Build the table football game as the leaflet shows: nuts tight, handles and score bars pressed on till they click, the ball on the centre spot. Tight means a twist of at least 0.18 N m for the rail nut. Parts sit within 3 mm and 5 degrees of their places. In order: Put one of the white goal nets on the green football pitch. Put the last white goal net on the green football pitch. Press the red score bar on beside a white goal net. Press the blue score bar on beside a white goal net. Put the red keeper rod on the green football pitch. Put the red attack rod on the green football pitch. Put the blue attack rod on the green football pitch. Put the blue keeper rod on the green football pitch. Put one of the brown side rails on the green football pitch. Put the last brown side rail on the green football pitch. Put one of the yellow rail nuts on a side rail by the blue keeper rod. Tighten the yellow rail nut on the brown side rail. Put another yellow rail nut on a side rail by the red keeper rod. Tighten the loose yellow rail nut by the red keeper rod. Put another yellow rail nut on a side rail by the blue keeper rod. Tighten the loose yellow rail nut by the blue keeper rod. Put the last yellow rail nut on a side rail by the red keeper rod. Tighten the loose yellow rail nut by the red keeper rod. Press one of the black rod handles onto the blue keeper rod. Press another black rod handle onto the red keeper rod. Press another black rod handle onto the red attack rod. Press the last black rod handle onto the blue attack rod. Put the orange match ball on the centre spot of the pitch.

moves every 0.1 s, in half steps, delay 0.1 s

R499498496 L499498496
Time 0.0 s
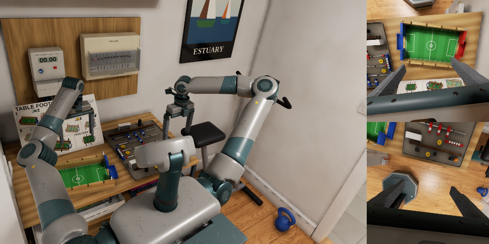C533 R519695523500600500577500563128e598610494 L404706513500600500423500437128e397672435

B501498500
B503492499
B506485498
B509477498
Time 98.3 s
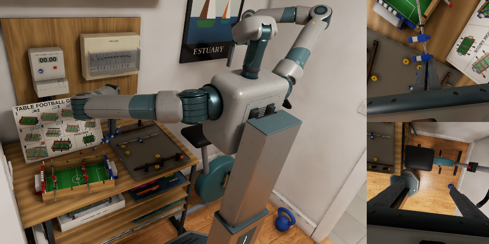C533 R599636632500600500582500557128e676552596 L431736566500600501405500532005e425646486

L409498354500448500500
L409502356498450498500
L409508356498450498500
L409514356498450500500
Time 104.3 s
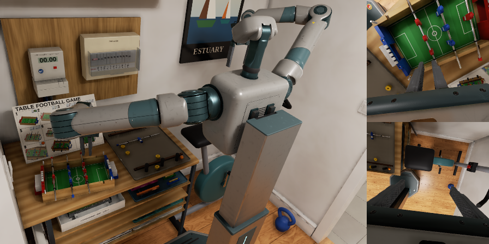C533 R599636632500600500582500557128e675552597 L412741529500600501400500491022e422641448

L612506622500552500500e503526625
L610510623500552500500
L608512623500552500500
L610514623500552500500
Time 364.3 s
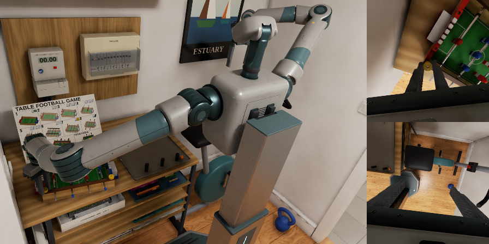C533 R599636632500600500582500557128e675552597 L380750468500600500544500590024e436651412

hold
hold
hold
hold
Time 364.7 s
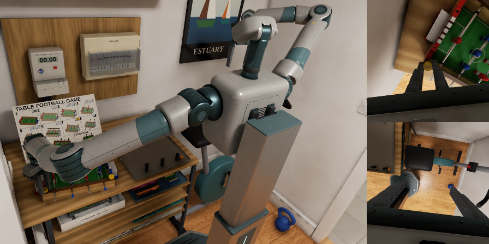C533 R599636632500600500582500557128e675552597 L380750468500600500546500589024e436651412

L502496500500500500514
L502496500500500500512
L502496500
hold
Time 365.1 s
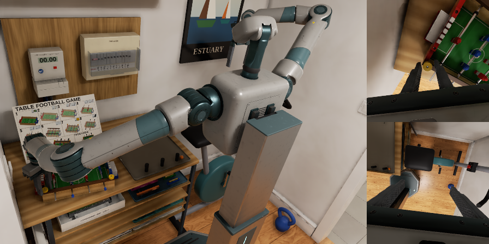C533 R599636632500600500582500557128e675552597 L380750468500600500546499589036e436651412

hold
hold
hold
hold
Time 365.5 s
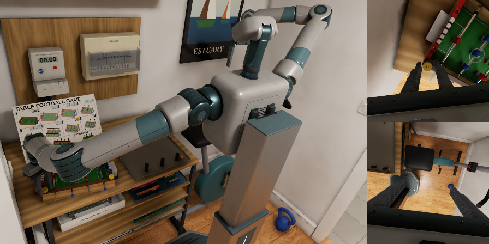C533 R599636632500600500582500557128e675551597 L380750468500600500546500589036e436651412

L506496499
hold
hold
hold
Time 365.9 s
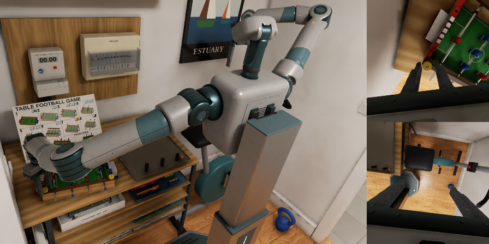C533 R599636632500600500582500557128e675551597 L381750468500600500546500589036e436650412

hold
hold
hold
hold
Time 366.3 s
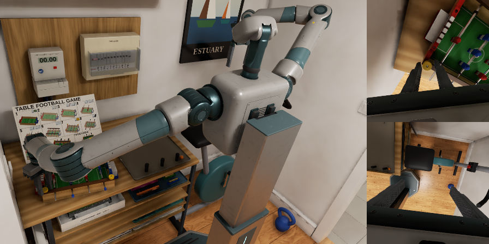C533 R599636632500600500582500557128e675552597 L381750468500600500546500589036e436650412

hold
L504482499
L504466499
L504444499
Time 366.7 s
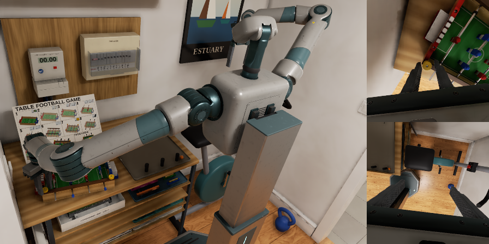C533 R599636632500600500582500557128e675552597 L381749468500600500546500589036e436650412

L506434501500502502500
L522436511503506508500
L540448526509512517500
L568464544516518526500
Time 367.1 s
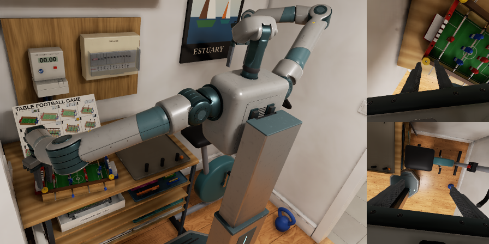C533 R599636632500600500582500557128e675552597 L382739469498600501547500588036e435641409

L595476562521524533500
L610484570525528533500
L616490573527530530500
L612494570529528528504e504472497
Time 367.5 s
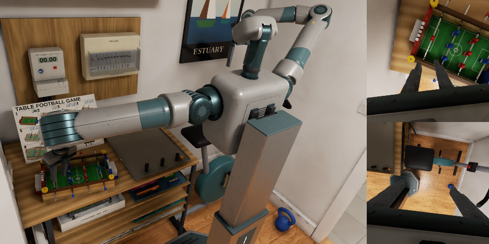C533 R599636632500600500582500557128e675551597 L395736478479597512558502581036e433618408

L607498566531528528500e510510484
L603500567531526528500e507532483
L606500569531526528500
L610502572533528527500
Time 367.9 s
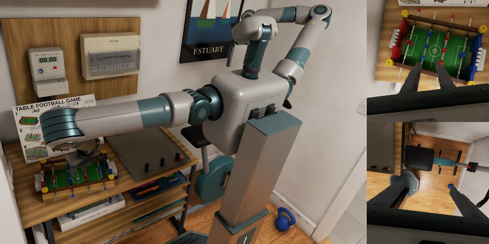C533 R599636632500600500582500557128e675552597 L410736488469590529569501573040e434616407

L613502578537530529500
L624502584541532530500
L633504589545532530500
L641504590549534529500
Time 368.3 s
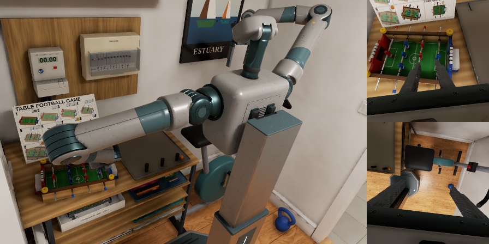C533 R599636632500600500582500557128e675551597 L431737502461575553581500559040e436629405

L644506591551534529500
L647508589551536527500
L647510589552536524500
L649514586552536522500e594654496
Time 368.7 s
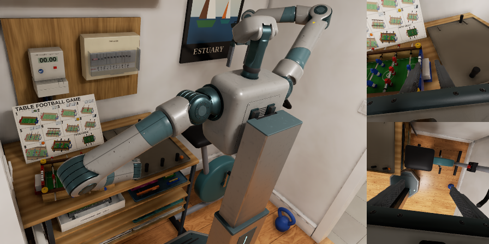C533 R599636632500600500582500557128e675551597 L451738515463554575590499544040e445654402

L648520582551534518500e598648507
L639526574549532515500e590634523
L621530564544528511500
L592532547531524507500
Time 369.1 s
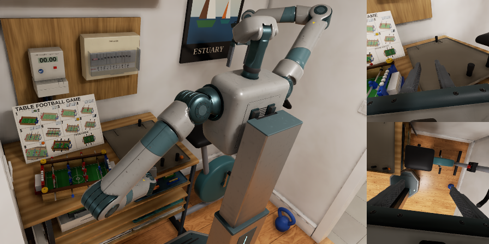C533 R599636632500600500582500557128e675551597 L477742530476523594597500525040e460679402

L561530531521516505500
L533520515510510502500
hold
hold
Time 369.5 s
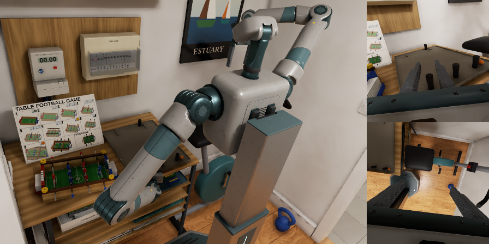C533 R599636632500600500582500557128e675551597 L487747536483510598599500517040e468690407

hold
hold
hold
hold
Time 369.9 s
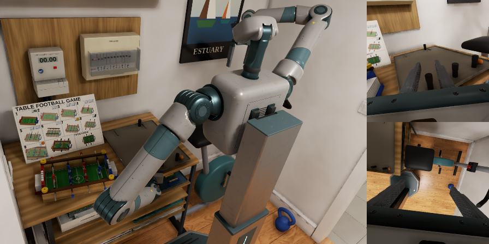C533 R599636632500600500582500557128e675551597 L487747536484510598599500516040e468691407

L498500500
hold
hold
hold
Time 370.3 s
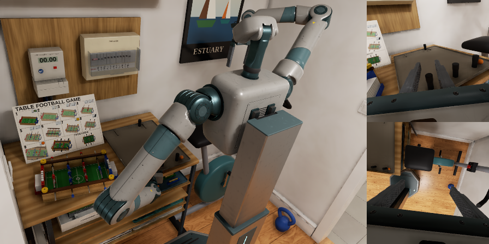C533 R599636632500600500582500557128e675551597 L487747536484510598599500516040e468691407

hold
hold
hold
hold
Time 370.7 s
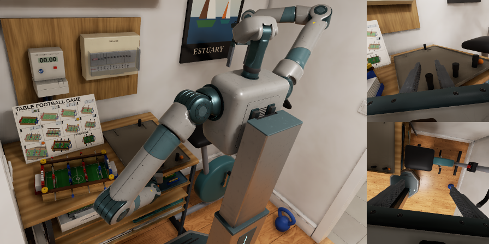C533 R599636632500600500582500557128e675552597 L487747536484510598599500516040e468691407

hold
L499508496
L499518496
L500530498
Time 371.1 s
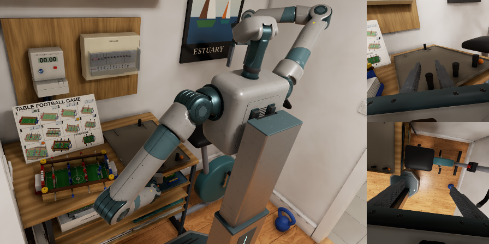C533 R599636632500600500582500557128e675551597 L487748536484510598599500516040e468691407

L500536498
L500534498
L500528498
L500518498
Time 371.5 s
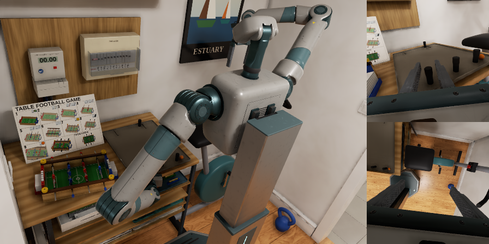C533 R599636632500600500582500557128e675552597 L486753536484510598599500516040e469693409

hold
hold
L502500498500500500460
hold
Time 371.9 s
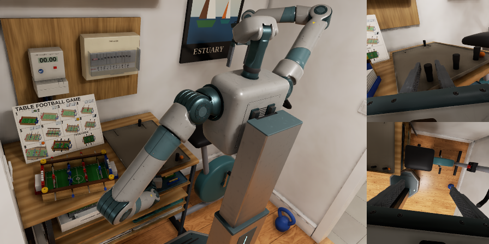C533 R599636632500600500582500557128e675551597 L486755536484510598599500516035e470694410

hold
hold
hold
hold
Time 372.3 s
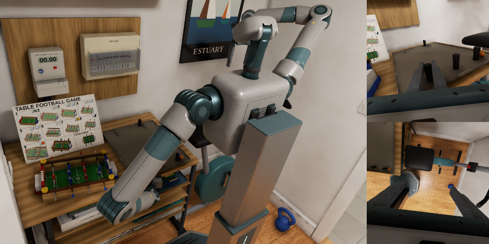C533 R599636632500600500582500557128e675551597 L486755536484510598599500516021e470694410

hold
hold
hold
L502500498
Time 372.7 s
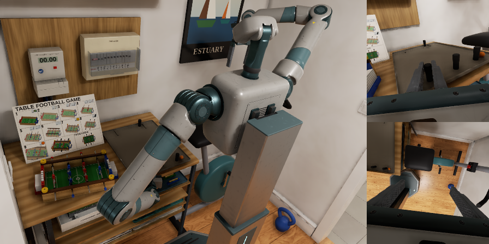C533 R599636632500600500582500557128e675551597 L486755536484510598599500516021e470694410

hold
hold
hold
hold
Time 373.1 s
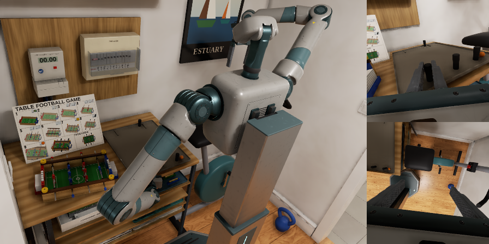C533 R599636632500600500582500557128e675551597 L486755536484510598599500516021e470694410

hold
hold
hold
hold
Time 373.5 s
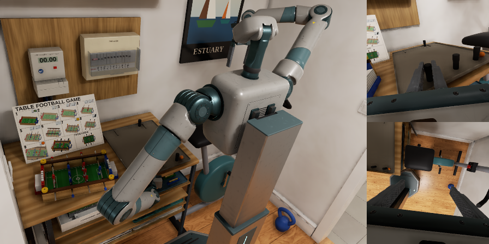C533 R599636632500600500582500557128e675551597 L486755536484510598599500516021e470694410

hold
L500484500
L496464501498498500500
L477432508490496500500
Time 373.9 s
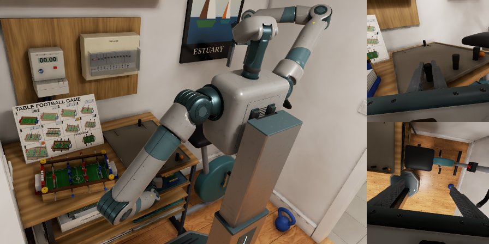C533 R599636632500600500582500557128e675552597 L486754536484510598599500516021e470694410

L460410514480492501500e465448471
L448412520472492500500
L445426523469492499500e436442504
L441442523467492497500e418440531
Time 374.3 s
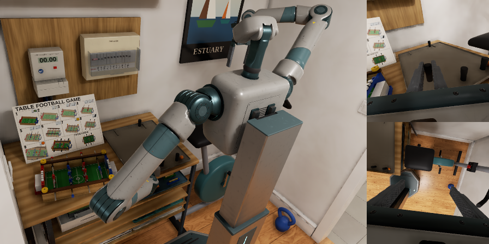C533 R599636632500600500582500557128e675551597 L480742538480522595598502520021e465687406

L437452524465490497500e410440548
L431464525459488496500
L425472526455488497500
L421476524453486495500
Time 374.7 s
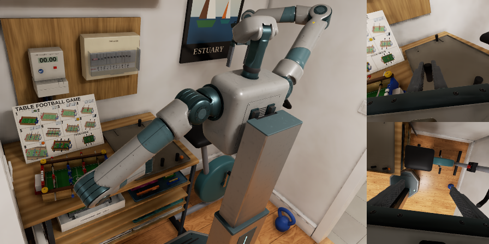C533 R599636632500600500582500557128e675551597 L468734543474540588596505526021e451678412

L415482527449486496500
L409488528446484494500
L405492529442484493500
L393498531436480492500
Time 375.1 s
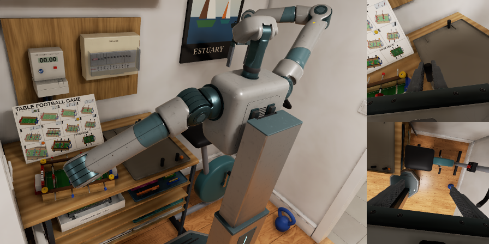C533 R599636632500600500582500557128e675551597 L454731548469563571594511532021e440670424

L382506534429478489500
L374514538425476487500
L373522540423476486500
L380532537425476485500
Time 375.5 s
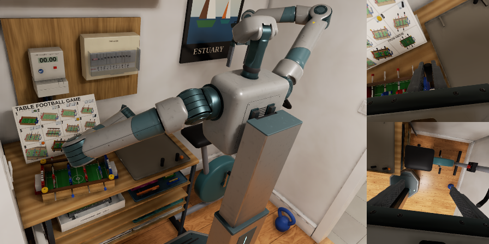C533 R599636632500600500582500557128e675551597 L433733554466586537591519538021e431667445

L394542533433478486500
L405550529439480487500
L418566523450484490500
L432584519458486492500
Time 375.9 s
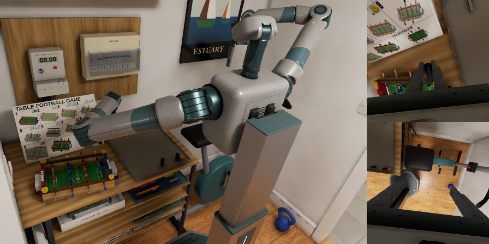C533 R599636632500600500582500557128e675551597 L415741560472596498588527539021e430667473

L447592512469490495500
L469582507480494499500
L484562500490496502500
hold
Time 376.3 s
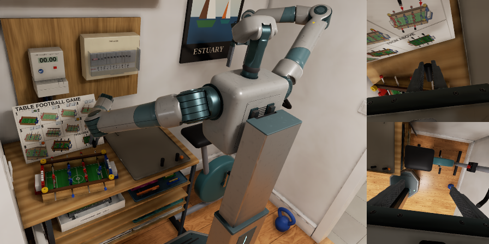C533 R599636632500600500582500557128e675551596 L407754563477595479587530539021e436669494

hold
hold
hold
hold
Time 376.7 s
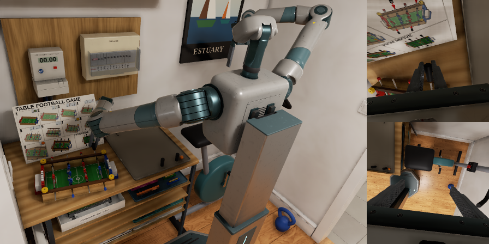C533 R599636632500600500582500557128e676551596 L407757562476595478587531539021e438671496

hold
L500500498
hold
hold
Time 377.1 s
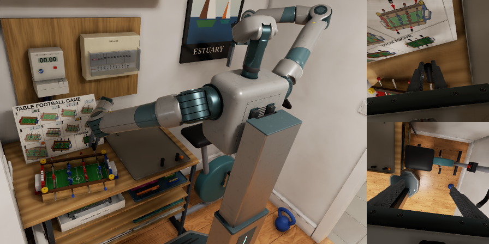C533 R599636632500600500582500557128e675551596 L406757563476595478587531539021e438671496

hold
L502498498
hold
hold
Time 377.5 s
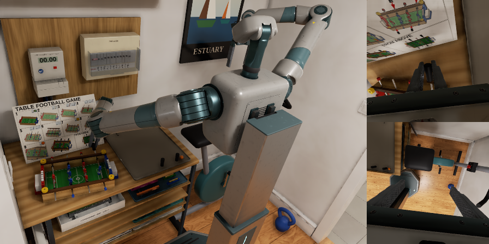C533 R599636632500600500582500557128e675551596 L406757562476595478587531539021e438671496

hold
hold
hold
hold
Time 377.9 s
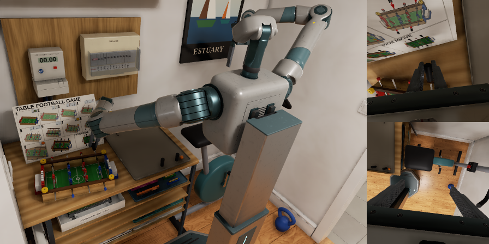C533 R599636632500600500582500557128e675551596 L406757563476595478587531539021e438671496

hold
hold
hold
L503498491
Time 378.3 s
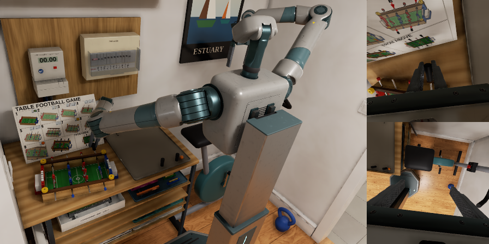C533 R599636632500600500582500557128e675551596 L406757562476595478587531539021e438671496

L506500487500502498500
L509500480
L509500480
L511498478
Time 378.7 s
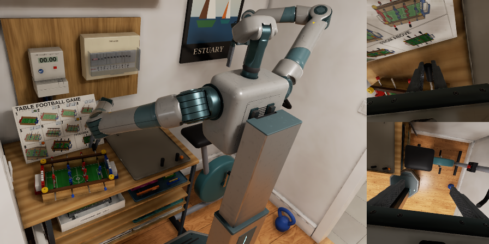C533 R599636632500600500582500557128e675551596 L407758561476595478587531539021e438671494

L510498476
L510498474
L510498476
L507498483
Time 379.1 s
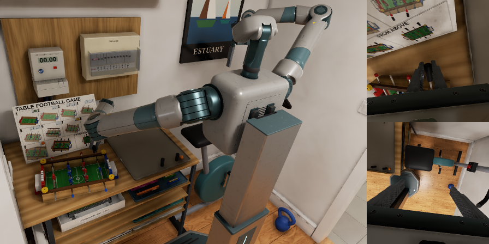C533 R599636632500600500582500557128e675551596 L409758557476595478587530539021e437672490

L504498489
hold
hold
hold
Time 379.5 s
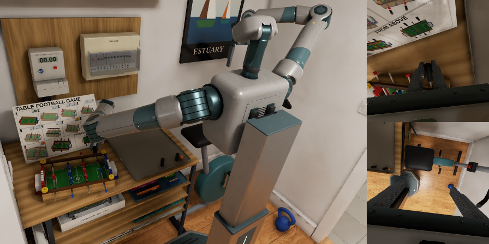C533 R599636632500600500582500557128e675551596 L410758556477595478587530539021e436672488

hold
L504498489
L507498483
L509498476
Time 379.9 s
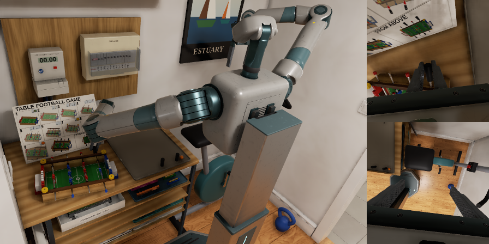C533 R599636632500600500582500557128e675551596 L410758555477595478587530539021e436672488

L509498476
L509500480
L506500485
L504500489
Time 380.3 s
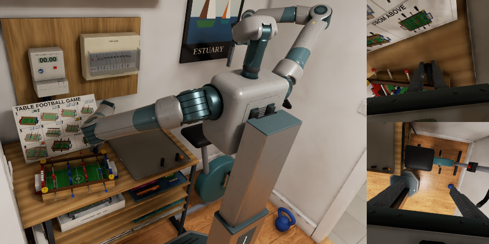C533 R599636632500600500582500557128e675551596 L411757552477595478587530539021e435672484

hold
hold
hold
hold
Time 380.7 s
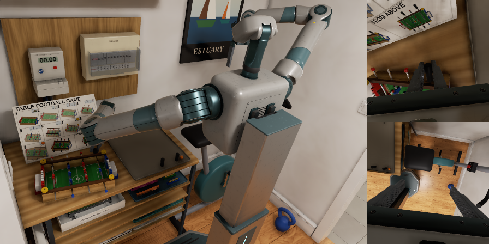C533 R599636632500600500582500557128e675551596 L411758552477595478587530539021e435672484

hold
hold
hold
L503500493
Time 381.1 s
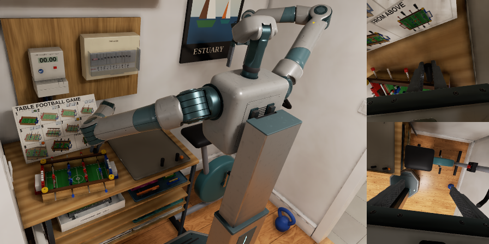C533 R599636632500600500582500557128e675551596 L411758551477595478587530539021e435672483

hold
hold
hold
hold
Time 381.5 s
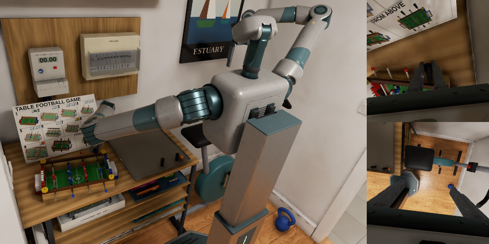C533 R599636632500600500582500557128e675551596 L412757551477595478587530539021e435672483

hold
hold
hold
hold
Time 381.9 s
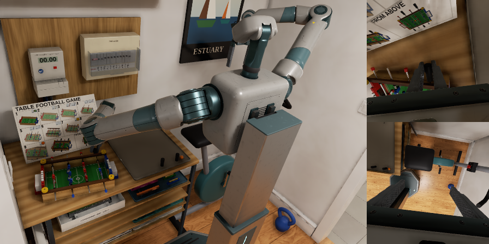C533 R599636632500600500582500557128e675551596 L412757551477595478587530539021e435672483

L503500493
hold
hold
hold
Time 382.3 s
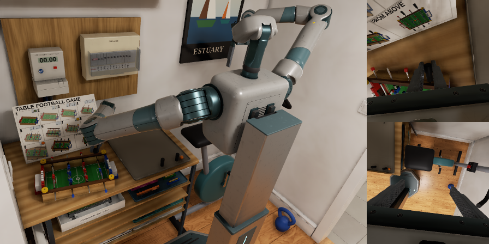C533 R599636632500600500582500557128e675551596 L412757551477595479587530539021e435672483

hold
hold
hold
hold
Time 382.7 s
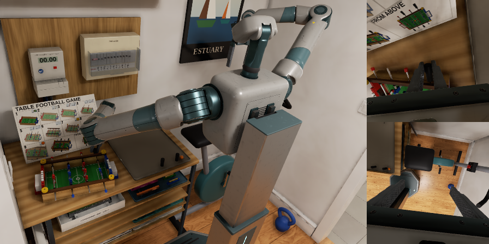C533 R599636632500600500582500557128e675551596 L412757551477595479587530539021e435672483

L497500505
L490500516
L486500528
L483500535
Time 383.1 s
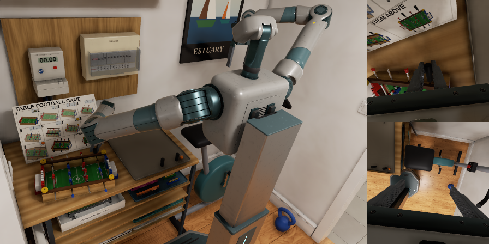C533 R599636632500600500582500557128e675551596 L411757553477595478587530539021e435672484

L484500531
L490498524
hold
hold
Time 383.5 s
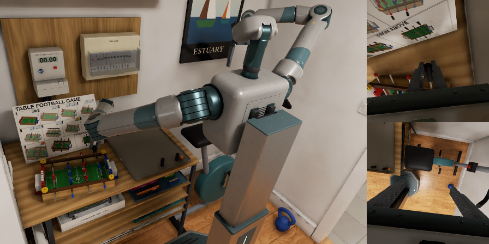C533 R599636632500600500582500557128e675551597 L409758558477595478587530539021e437672490

hold
hold
hold
hold
